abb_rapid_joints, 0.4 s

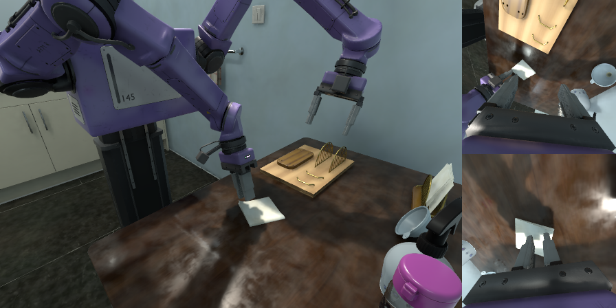R joints 116 -13 51 100 -75 -57 43, 409 93 43, 33 1 -94, -94 11 -33, 20. L joints 149 9 -11 96 41 -72 -82, 509 284 213, -4 -37 -93, 97 22 -13, 82. Torso joints 690. Base. Camera 757 -278 419, -66 60 -45, 68 73 -1
T_ROB_R: MoveAbsJ [116.0,-13.3,51.5,99.8,-74.8,-57.2,42.6], vmax, fine, tool0;
T_ROB_R: g_MoveTo 20.2;
T_ROB_L: MoveAbsJ [148.7,9.2,-11.0,95.6,41.3,-72.4,-81.5], vmax, fine, tool0;
T_ROB_L: g_MoveTo 81.7;
Set_torso [689.7];
Set_base [0.0,0.0,0.0];

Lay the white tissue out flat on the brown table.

T_ROB_R: MoveAbsJ [116.7,-12.9,52.6,110.1,-92.8,-63.1,54.3], vmax, fine, tool0;
T_ROB_R: g_MoveTo 18.2;
T_ROB_L: MoveAbsJ [137.6,15.2,-1.2,85.5,37.4,-79.2,-101.6], vmax, fine, tool0;
T_ROB_L: g_MoveTo 77.7;
